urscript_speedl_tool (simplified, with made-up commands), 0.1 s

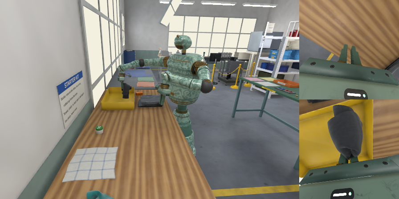R -280 512 1655, 0 100 -8, 8 -8 -99, 7. L 104 478 1167, -14 99 -9, -49 0 87, 12. Base. Camera 1518, 1 36 93, 100 -2 0

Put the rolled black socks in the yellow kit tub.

right: speedl(in_tool([-0.015, -0.027, 0.058, 0.01, -0.07, 0.00]), a=5)
right: rq_move(241)
left: speedl(in_tool([0.000, 0.000, 0.000, 0.00, 0.00, 0.00]), a=5)
left: rq_move(227)
set_base([0.000, 0.000, 0.00])
